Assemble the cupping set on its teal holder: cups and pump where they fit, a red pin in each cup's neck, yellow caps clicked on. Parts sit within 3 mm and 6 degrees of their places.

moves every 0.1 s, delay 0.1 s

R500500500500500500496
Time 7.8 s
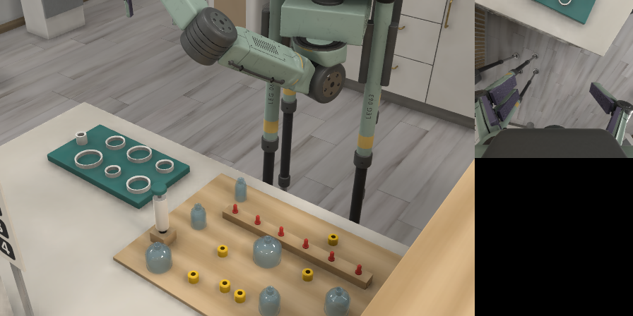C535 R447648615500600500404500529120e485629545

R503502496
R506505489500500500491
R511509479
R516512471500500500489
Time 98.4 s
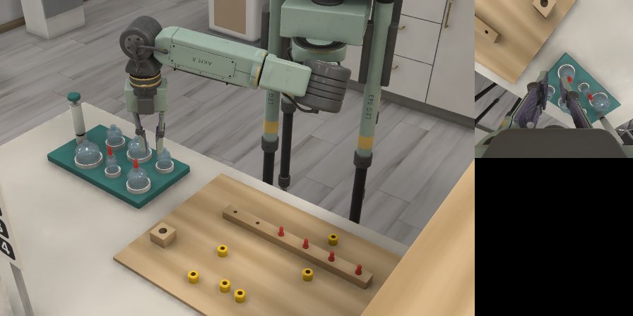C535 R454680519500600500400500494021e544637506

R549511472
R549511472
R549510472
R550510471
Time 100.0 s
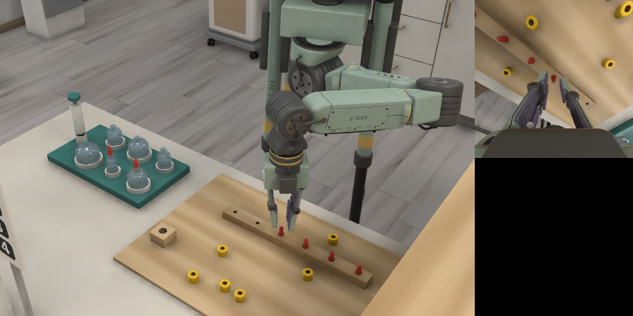C535 R523699479500600500400500494021e604653518

hold
hold
hold
R500504500
R500508501
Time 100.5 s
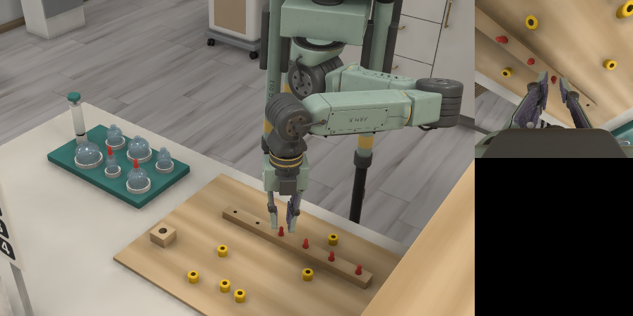C535 R523700479500600500400500494021e604653517

R500512501
R500512500
R500510500
R501507500
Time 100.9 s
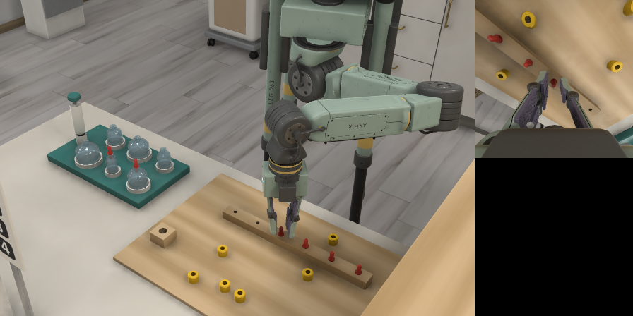C535 R523704479500600500400500494021e604655517

R500504500
hold
hold
R500500500500500500486
hold
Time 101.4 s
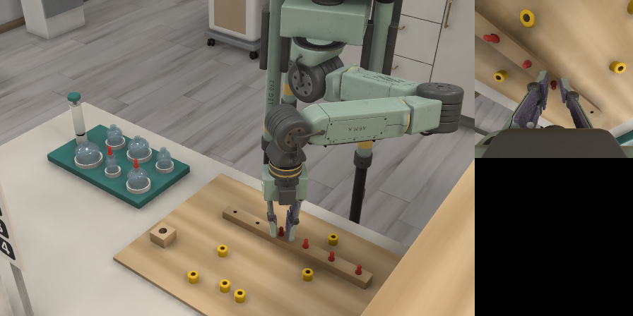C535 R523706479500600500400500494021e604656517

hold
hold
hold
hold
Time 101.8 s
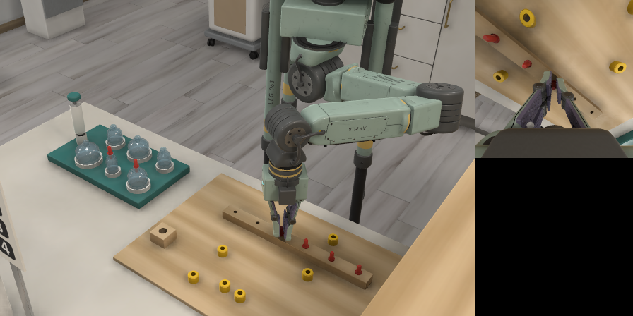C535 R523706479500600500400500494007e604656517

R500500500500500500497
hold
hold
hold
hold
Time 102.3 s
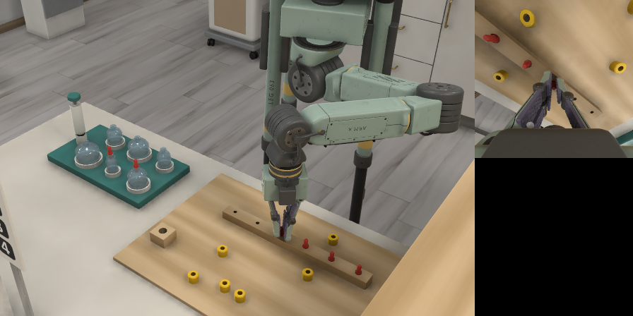C535 R523706479500600500400500494007e604656517

R500491500
R500481500
R496469503
R491462508
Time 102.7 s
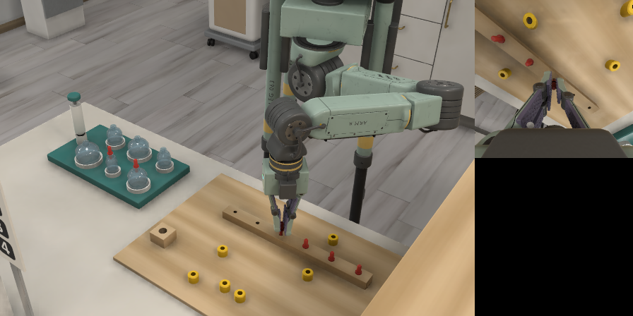C535 R523701479500600500400500494007e604654517

R479462518
R469469527
R461479535
R458488537
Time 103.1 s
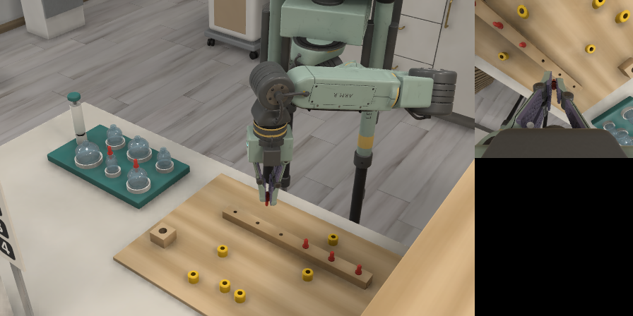C535 R516688486500600500400500494007e599646516

R456494538
R455496537
R456497536e465485491
R455497535e462487491
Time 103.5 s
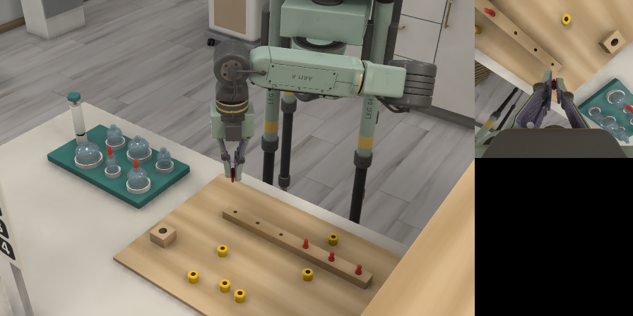C535 R496684503501600500400501494007e586640512

R454497535e456500485
R452497534e451503485
R452498531
R452497530e448500494
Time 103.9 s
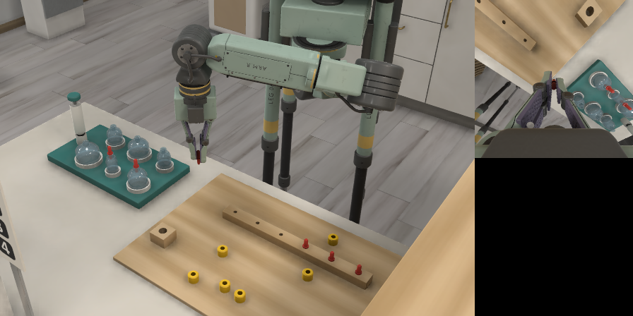C535 R477683517501600500400501494007e568637507

R450497530e444506494
R450497527e445504499
R449497526
R447497525
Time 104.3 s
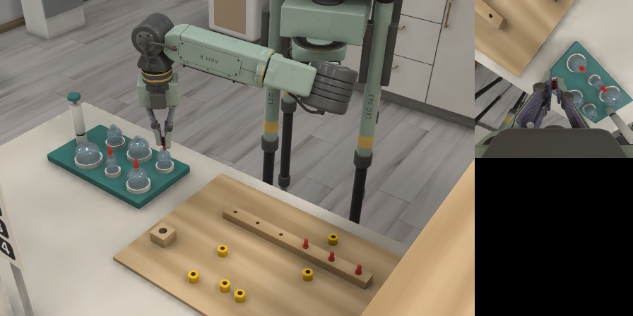C535 R459682527501600500400501494007e545638505

R447497522
R447497520
R446497520
R445498520
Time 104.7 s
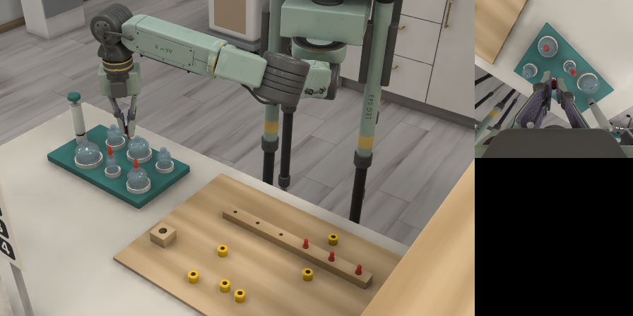C535 R438680537501600500400501494007e522636511

R446502519
R450507517
R462512513
R475516508
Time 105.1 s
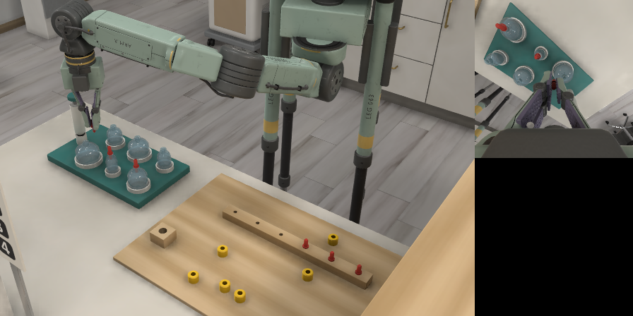C535 R414681546501600500400501494007e501638522

R488516503
R496512500
R499506500
hold
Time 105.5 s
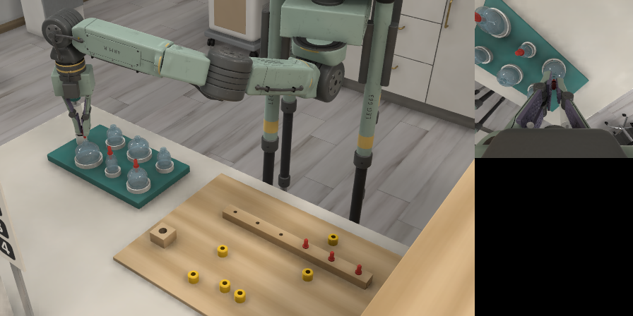C535 R409687548501600500400501494007e495641525

hold
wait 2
R500504500
R500508500
R500511500
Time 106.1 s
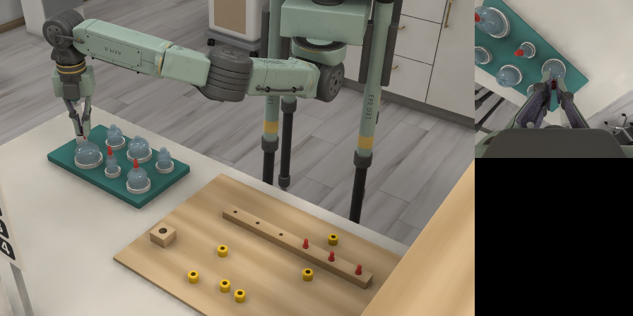C535 R409688548500600500400500494007e495642525

R500511499
R500510499
R500508500
hold
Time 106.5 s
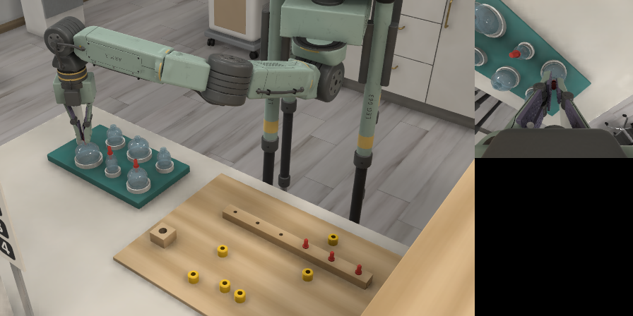C535 R409692548500600500400500494007e495644524

R500501500
hold
hold
R500500500500500500514
hold
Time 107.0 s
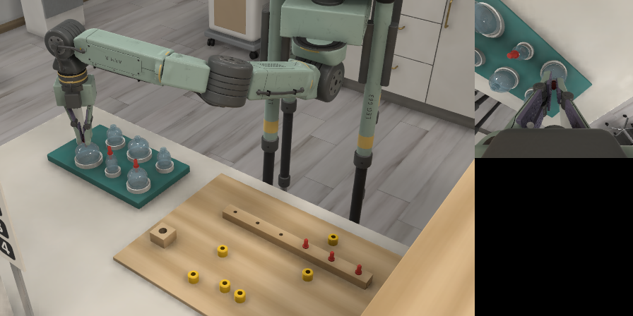C535 R409693548500600500400500494007e495644523

hold
hold
hold
hold
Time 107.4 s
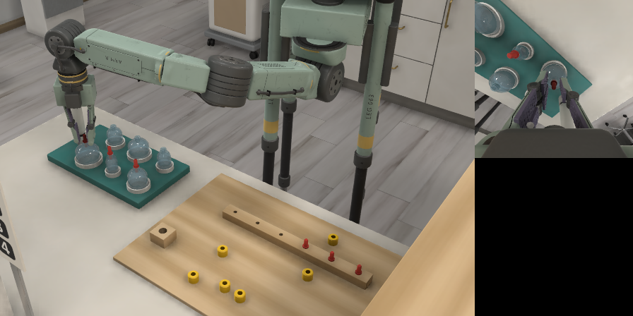C535 R409693548500600500400500494021e495644523

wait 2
R500492500
R501482499
R506469497
R513464492
R526468484
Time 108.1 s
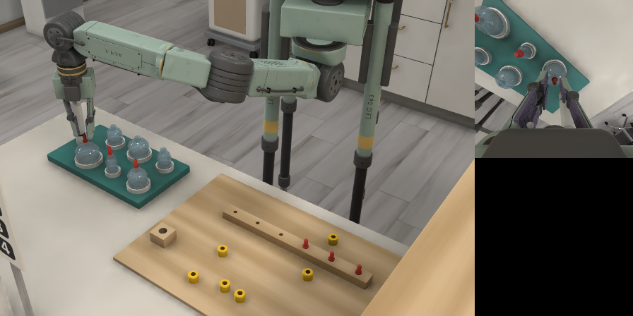C535 R410686547500600500400500494021e496641524

R538478476
R547491471500500500500
R548501470
R550506469
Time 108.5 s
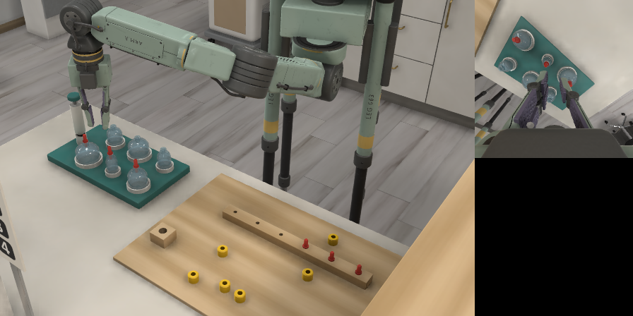C535 R424677539499600500400499494021e509636518

R550508470
R549508470e551502483
R549509470
R550509469
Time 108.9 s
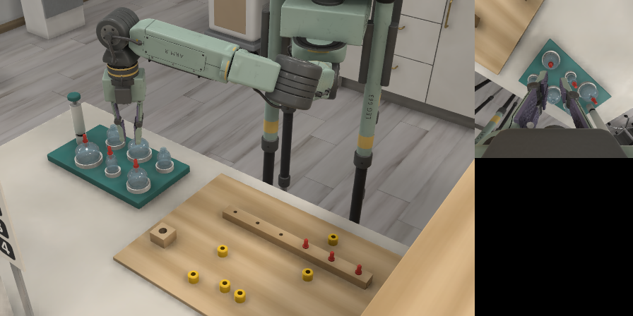C535 R444679527499600500400499494021e531637508

R549509470
R549509470
R548508471
R550508470
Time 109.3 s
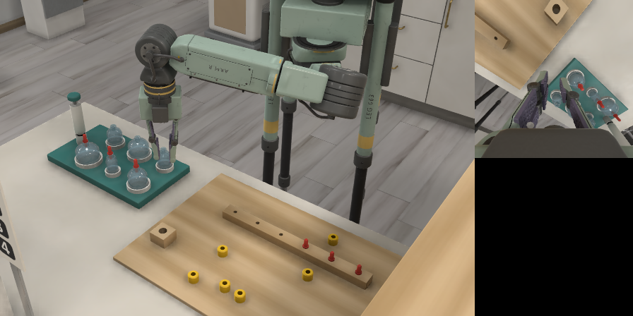C535 R463683514499600500400499494021e552640504

R549508469
R549509469
R548508470
R549508470
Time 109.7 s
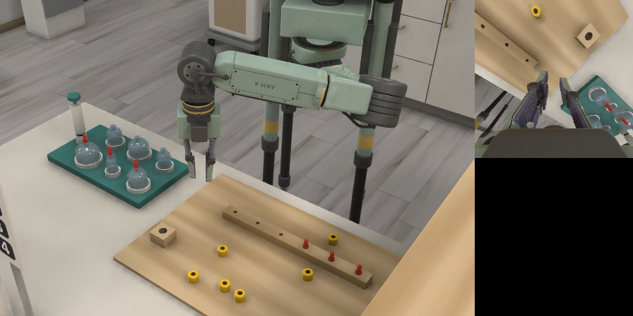C535 R484686502499600500400499494021e572646505

R548508471e542501516
R549508470e540494520
R549507470e537499519
R549508470e533508516
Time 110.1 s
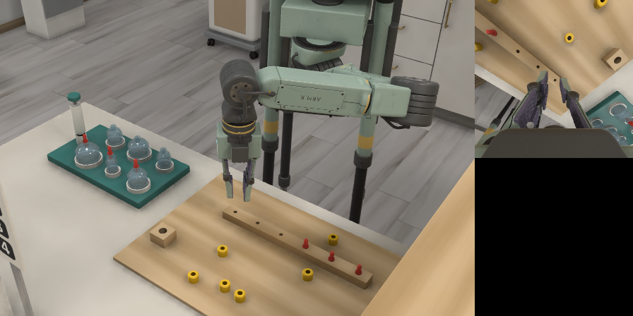C535 R503689490500600500400500494021e590647511

R548509471
R547510471
R544511473e523498518
R536512478e517493516
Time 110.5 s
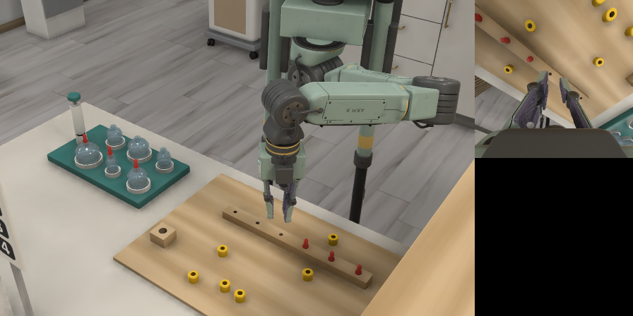C535 R524693477499600500400500494021e602652517

R527512484e512497511
R514512491
R506511496
hold
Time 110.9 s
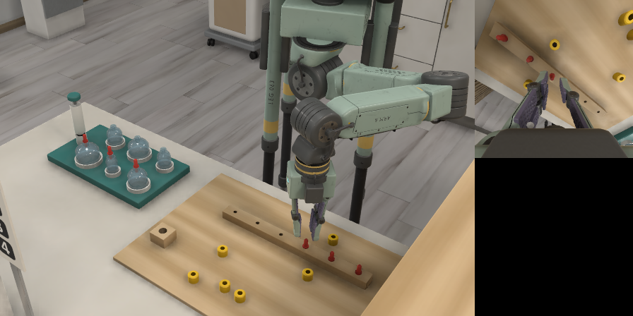C535 R535698470500600500400500494021e608651522

R500502500
hold
hold
hold
R500503500
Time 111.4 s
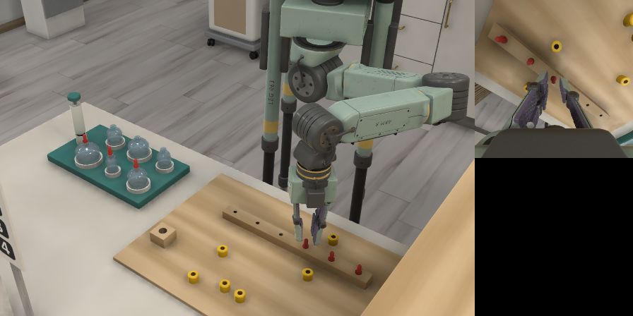C535 R535700470500600500400500494021e608652522

R501508500
R501511500
R500512500
R500511500
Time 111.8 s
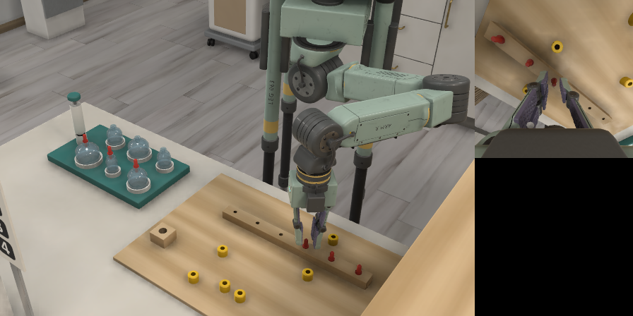C535 R536703470500600500400500494021e609653522

R500509500
hold
hold
hold
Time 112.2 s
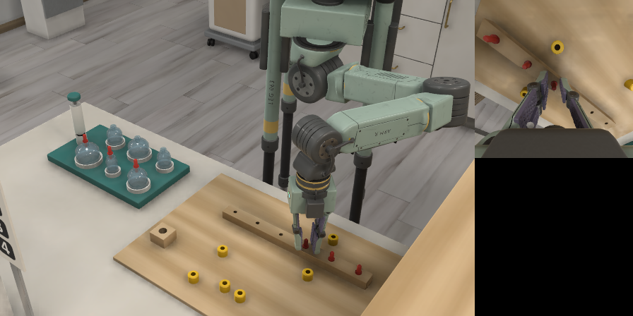C535 R535706470500600500400500494021e609655521

R500500500500500500486
hold
hold
hold
hold
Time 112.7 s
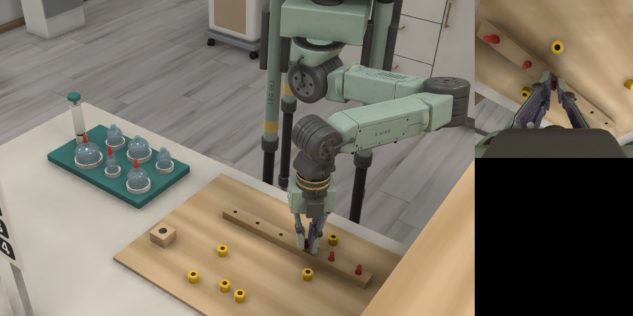C535 R535706470500600500400500494008e609655521

hold
hold
R500500500500500500497
hold
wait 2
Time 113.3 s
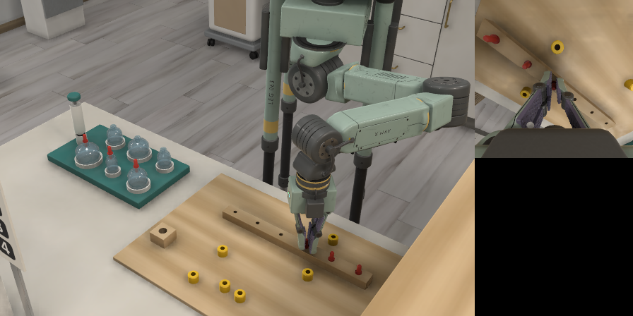C535 R535706470500600500400500494007e609655521

hold
R500491500
R499480501
R495467504
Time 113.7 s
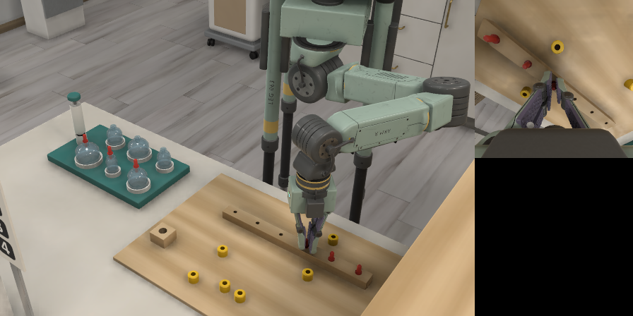C535 R536705470500600500400500494007e609655521

R489461510
R478463519
R467471529
R459481536
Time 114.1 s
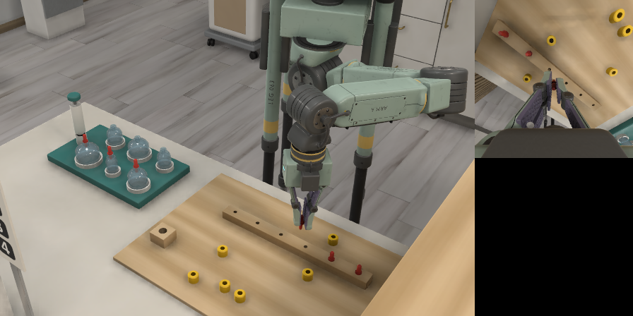C535 R531690474500600500400500494007e606647521

R457490538
R455496539
R456498539
R455498540e471485490
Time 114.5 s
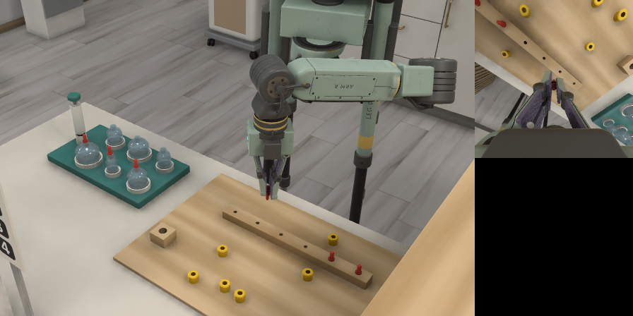C535 R514685489500600499400500494007e598641518

R455498541e468494485
R455498540e463501481
R455499539
R454499539e456500484
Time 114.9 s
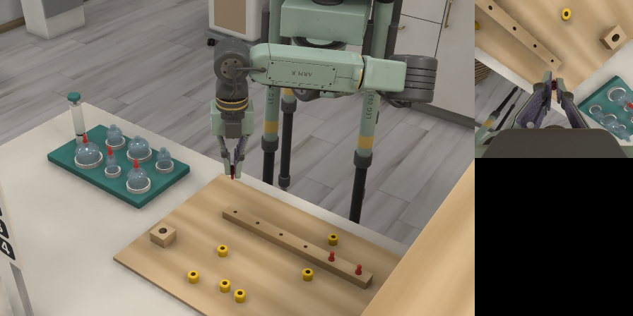C535 R496684506500600500400500494007e584638512

R455498540e452502485
R455498540e450499489
R455498539e448501491
R457500538e447506492
